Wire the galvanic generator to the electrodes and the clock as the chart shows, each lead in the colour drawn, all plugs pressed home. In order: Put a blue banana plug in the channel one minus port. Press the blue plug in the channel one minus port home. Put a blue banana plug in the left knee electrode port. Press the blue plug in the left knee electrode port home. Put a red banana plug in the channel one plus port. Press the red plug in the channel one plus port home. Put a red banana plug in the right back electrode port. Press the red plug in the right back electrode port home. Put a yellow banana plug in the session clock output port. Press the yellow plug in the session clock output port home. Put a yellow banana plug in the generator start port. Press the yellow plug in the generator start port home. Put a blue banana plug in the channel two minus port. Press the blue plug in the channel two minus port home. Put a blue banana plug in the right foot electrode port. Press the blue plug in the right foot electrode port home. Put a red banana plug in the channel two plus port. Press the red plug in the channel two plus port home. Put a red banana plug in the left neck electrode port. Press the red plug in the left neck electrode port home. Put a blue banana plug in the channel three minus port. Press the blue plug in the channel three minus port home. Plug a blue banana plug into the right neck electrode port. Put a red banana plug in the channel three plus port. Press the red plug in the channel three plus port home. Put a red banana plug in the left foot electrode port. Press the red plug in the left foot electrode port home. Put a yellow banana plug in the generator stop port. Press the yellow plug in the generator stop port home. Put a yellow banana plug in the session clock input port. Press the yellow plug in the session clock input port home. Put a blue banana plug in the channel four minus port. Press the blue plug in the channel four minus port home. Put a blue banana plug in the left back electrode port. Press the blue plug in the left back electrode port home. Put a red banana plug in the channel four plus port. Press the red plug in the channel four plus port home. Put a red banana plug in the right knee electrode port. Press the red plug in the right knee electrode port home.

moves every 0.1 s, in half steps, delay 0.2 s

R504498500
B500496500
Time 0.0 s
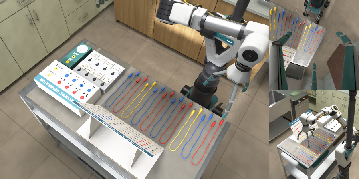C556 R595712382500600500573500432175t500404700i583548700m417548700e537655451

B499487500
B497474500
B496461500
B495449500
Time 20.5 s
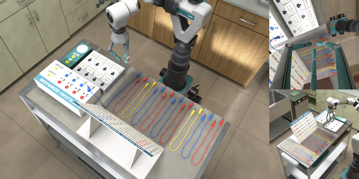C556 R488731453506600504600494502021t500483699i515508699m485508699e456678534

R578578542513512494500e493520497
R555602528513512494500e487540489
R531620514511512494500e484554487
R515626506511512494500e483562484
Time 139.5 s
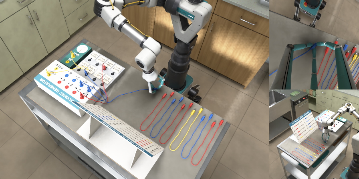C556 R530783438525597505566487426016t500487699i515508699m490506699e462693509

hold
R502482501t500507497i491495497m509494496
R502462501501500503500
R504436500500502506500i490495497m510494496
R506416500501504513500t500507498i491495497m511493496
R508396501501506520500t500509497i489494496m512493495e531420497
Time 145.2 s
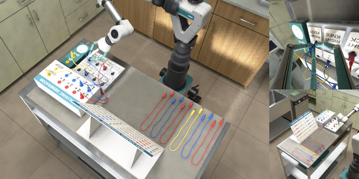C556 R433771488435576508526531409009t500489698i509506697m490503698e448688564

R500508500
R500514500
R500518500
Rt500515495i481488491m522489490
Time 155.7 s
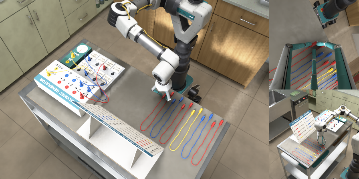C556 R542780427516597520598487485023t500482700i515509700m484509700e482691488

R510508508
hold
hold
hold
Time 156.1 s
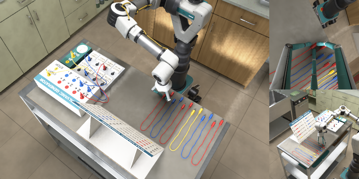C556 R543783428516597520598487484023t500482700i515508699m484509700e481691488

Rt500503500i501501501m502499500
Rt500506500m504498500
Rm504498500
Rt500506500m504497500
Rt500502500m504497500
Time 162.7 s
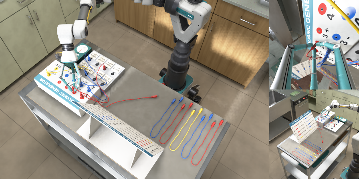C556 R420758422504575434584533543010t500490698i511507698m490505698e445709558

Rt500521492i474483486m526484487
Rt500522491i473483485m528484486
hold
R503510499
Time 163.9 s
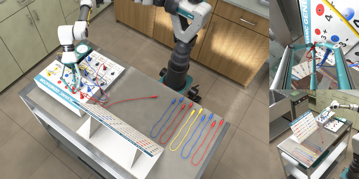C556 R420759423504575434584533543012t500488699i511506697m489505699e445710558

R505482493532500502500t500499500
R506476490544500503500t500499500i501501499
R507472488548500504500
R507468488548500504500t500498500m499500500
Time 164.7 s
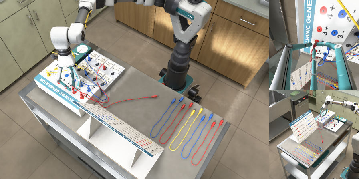C556 R420754422503595469583515553019t500485699i514508698m486507699e450698533

R504496500518500503500t500499500
R503496503
hold
hold
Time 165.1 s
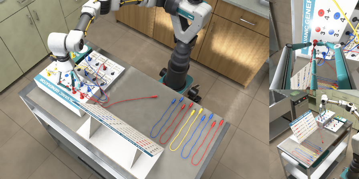C556 R420753422501599486583506555021t500483699i514508699m486508699e458693515

hold
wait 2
R503498499t500504500i496498500m503498500
hold
Rt500504500i496498500m504498500
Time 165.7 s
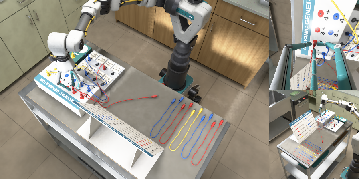C556 R420753422501599487583506555021t500483699i514508699m486508699e459693515

R504498500t500504500i496498500m503498500
Rt500504500i496498500m503498500
Rt500504500i496498500m503498500
Rt500504500i496498500m504498500
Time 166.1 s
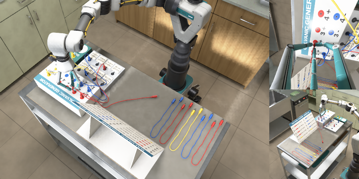C556 R420753422501599487583506555011t500488699i510506699m490506699e459693515

Rt500504500i496497500
Rt500501500i499499500m501500500
Rt500506498i493496497m507496497
Rt500508497i490494496m510494496
R504500501i490494496
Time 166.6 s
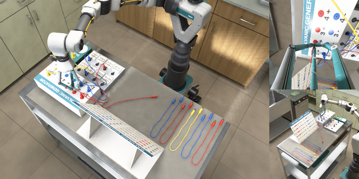C556 R420753422501599487583507555003t500493700i506504700m492504699e459693514

R502510501
R502524501
R501536498
R501544496
R501542496
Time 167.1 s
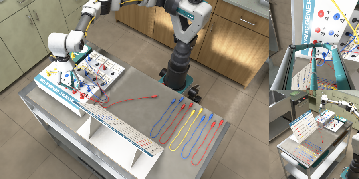C556 R420754422501599486583507555002t500493699i505503699m492504699e459693515

hold
hold
hold
R502520494t500506498i493496499m509497497
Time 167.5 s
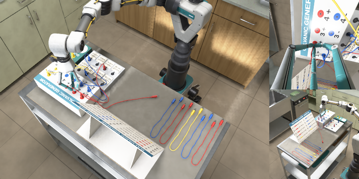C556 R420755422500599486584508555002t500492699i505503697m492503699e459695514

R503510497t500500499i500500501m503500499
R505504498t500493500i507504502m496504500
R505498498t500490500i510505502m493505500
R504496500t500491501i511506503m493505501
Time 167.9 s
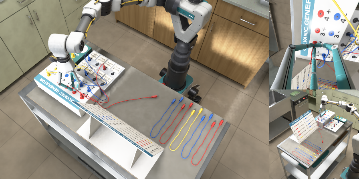C556 R420755422501599486583507555004t500492699i506504697m492504699e459695514

R504490500t500496501i510506503m496502501
R506468502i502501500
R506442502t500501500e515470489
R510416502501504498500i498499500
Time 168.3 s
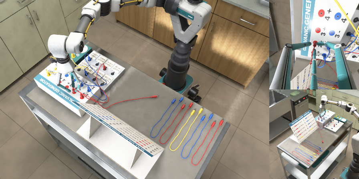C556 R420754422501599487583506555024t500482700i517510700m485509700e459694514

R516396502501510496500
R540390503502522494500
R566396502503532493500
R595420504504538491500e507456514
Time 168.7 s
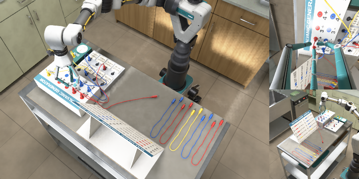C556 R422738422502599487587505550023t500483700i515509700m484509700e463686512

R616448505506540490500e500466522
R631476507507540488500e494472530
R635490506507540488500
R637496507507540488500
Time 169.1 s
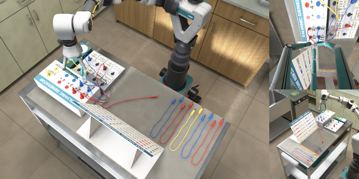C556 R440727422505599489596499528023t500483700i515509700m484509700e463679516

R638498505507540488500
R638498505507540488500
R636498505507540488500e508480501
R638498505509540488500e514476497
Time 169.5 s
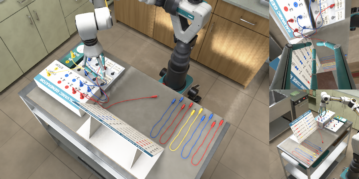C556 R461727423508599491599493507023t500483700i515509700m484509700e462676519

R638498505509540488500e518474492
R638498505511540489500e520478487
R636500505511540489500e523476485
R636506505510540491500e524478484
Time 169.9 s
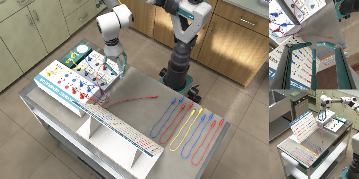C556 R488727424513599493597486479023t500483700i515509700m484509700e466670519

R633516506510540491500e525480480
R623540504510540491500e520492478
R608564504511540489500e514502475
R587592502511540489500e507516473
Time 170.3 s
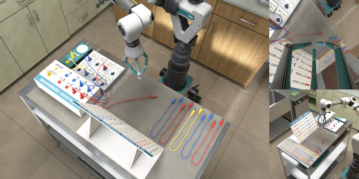C556 R511730425516599496588484456023t500483700i515509700m484509700e471666515

R566612502512540492500e499528476
R549624502512540492500e494540472
R536628501512540492500e490544477
R525628501512538492500e491548473
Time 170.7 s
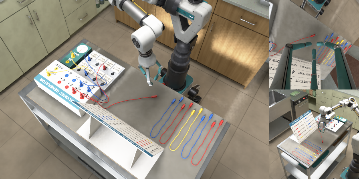C556 R523745426520598498576483437023t500483700i515509700m484509700e472668512

R519624501511536494500e494548472
R514614501510530496500e494546476
R508594501508524497500e495540481
R506558502
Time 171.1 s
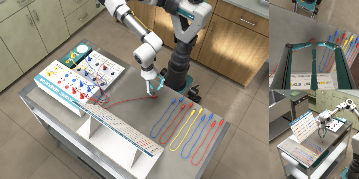C556 R527768426524597501559486420023t500483700i515509700m484509700e471675507

R504526501
hold
hold
hold
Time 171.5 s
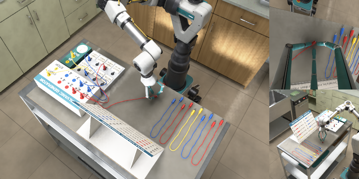C556 R528778426525597501552487415023t500483700i515509700m484509700e471680504

hold
hold
R500500500
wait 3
R504498500
hold
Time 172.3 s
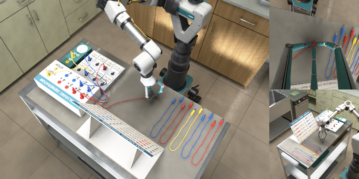C556 R528778426525597501552487416023t500483700i515509700m484509700e470680504

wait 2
R501510503500488500500
R500522506500478500500
R502526505500478500500
R503520503
R508512501
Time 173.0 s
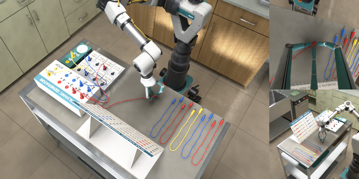C556 R528781427525597503558487420023t500483700i515509700m484509700e470683503

R513508501
hold
R508504501
hold
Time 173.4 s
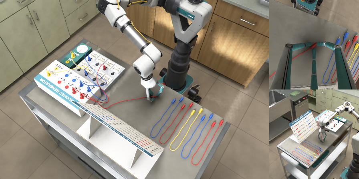C556 R529782427525597504561487422022t500483700i515508699m484509700e470684502

Rt500504500m503498500
Rt500506500m505497500
Rt500506500m505497500
Rt500506500m505497500
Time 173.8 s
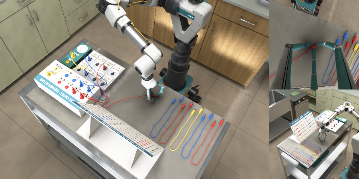C556 R529783427525597504561487422021t500484700i515508699m485508700e470684502

Rt500503499i498499500m503498499
Rt500503498i496498499m505498498
hold
Ri497498499m504498498
hold
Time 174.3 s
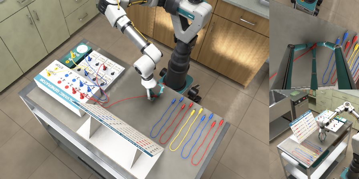C556 R529783427525597504561487422015t500488700i514508699m489507700e470684502

hold
R502484501499498502500t500509497i490494497m511493495
R502464501497496501500t500514495i483490494m518490492
R499438502489486500500t500515495i482490494m518489492e492472525
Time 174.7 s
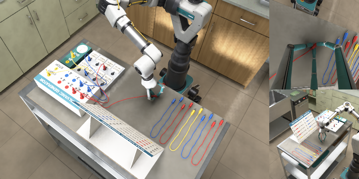C556 R529783427525597504561487422015t500488699i514508699m489507700e470684502

R499422504483476500500t500515495i482490493m518488492e486470535
R495410507478468500500i481489492m519487492e482466546
R491406505476464501500t500515494i480488491m521486491e479474548
R489404506476462501500e477476551
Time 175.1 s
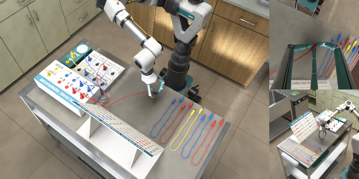C556 R528772427525597499568482429011t500490699i512508699m490506699e469680505

R486404507475462503500e477480551
R482404508475462503500e477484551
R477408508475464503500e477488553
R470412510474464505500e476492555
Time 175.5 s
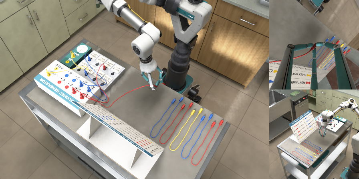C556 R525754428525596489584473453011t500490698i512507699m491506699e465674516

R459418512474464505500e474496559
R446428517476462507500
R432442518476462507500
R421458520475464509500
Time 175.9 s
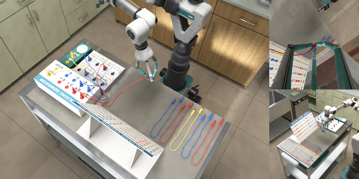C556 R518739429526594480592470477011t500490698i512507699m491506699e461673527

R416472521475464509500e463532571
R413484524474464511500e465536572
R411492523476464512500e467542573
R409498522475466514500e469548574
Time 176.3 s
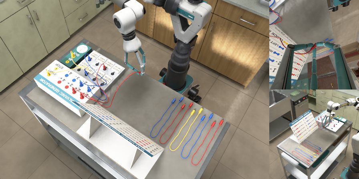C556 R506734432527592472596472500011t500490698i512507699m491506699e456677536

R409500522475466514500i479488490m519486491e474546571
R409500522474466516500e478544567
R411500523474466516500e482540566
R411498523474466516500
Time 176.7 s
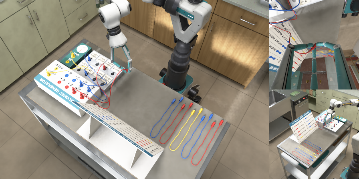C556 R487733436526589463595483527011t500490698i512507699m491506699e450685551

R411502523474466518500
R412506521474466518500
R414516522473468519500
R419530519475468520500
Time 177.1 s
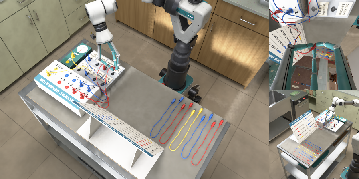C556 R473733439527585455589496545011t500490698i512507699m491506699e448690559

R426546518475470520500e496548554
R442564516474470522500e498548549
R459580512474470522500e500548549
R477590508477472521500
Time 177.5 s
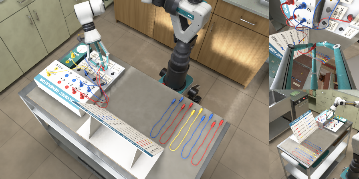C556 R458739442526581447578514561011t500490698i512507699m491506699e446699568

R490594504480476518500
R499592504487484512500
R503584503
R504554501
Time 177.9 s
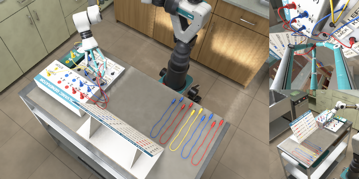C556 R454755443527576441565531570011t500490698i512507699m491506699e446707575

R504526500
Rt500516494i480488491m521488491
hold
hold
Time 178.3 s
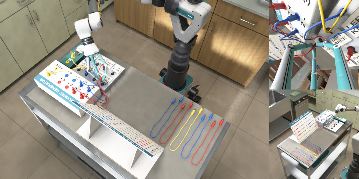C556 R454764443527576440563533570011t500490698i512507699m491506699e446712577

hold
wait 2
R502508501
R504520501
R504524501
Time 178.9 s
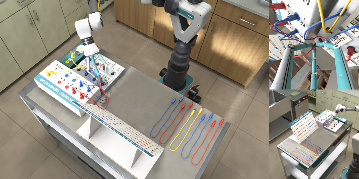C556 R454764443527576440563533570011t500491698i512508699m491506699e446712577

R504518501e501502507
R502512501
R502508501
R503512499
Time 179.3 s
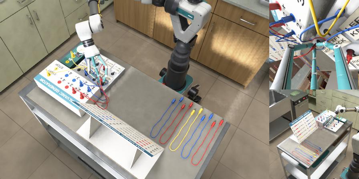C556 R454768443527576440563533570011t500491698i512508699m491506699e447713577

R504516500
hold
R504508500t500517493i479487491m523486489
Rt500520492i476486489m526484487
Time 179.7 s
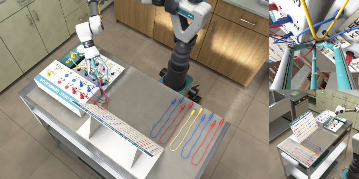C556 R454770443526576440563533570009t500491698i511507698m491506699e447713577

Rt500522491i473484487m529483485
hold
hold
R505510498
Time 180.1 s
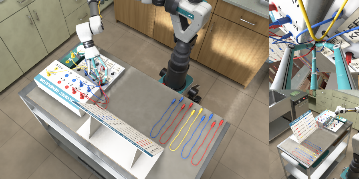C556 R454771443526576440563533570008t500491698i510507698m491506699e447714577

R505518498
R505520498
Ri474485488m528483486
R505506498t500515494i481489492m521488490
R505498498t500502499i495496498m506497497
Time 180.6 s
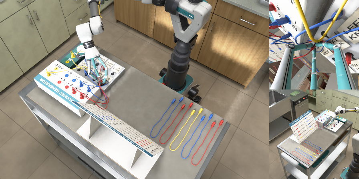C556 R453771443526576440563534570008t500491698i510506698m491505699e447714577

R505496498t500493501i504502501m496503500
R505494498500500500500t500492502i506503502m494504501
R506490496513500505500t500493501i506503502m494504501
R507484492528500511500i507503503m497502501
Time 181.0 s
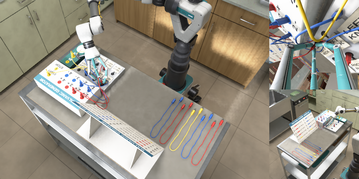C556 R454771443526576441563533570012t500488698i510506698m489506699e447714577

R508476490538502517500t500500499i506503502
R508470490542502519500t500501500m501500500e495448414
R507468492544502520500i499500499
R508468490544502520500i498499499
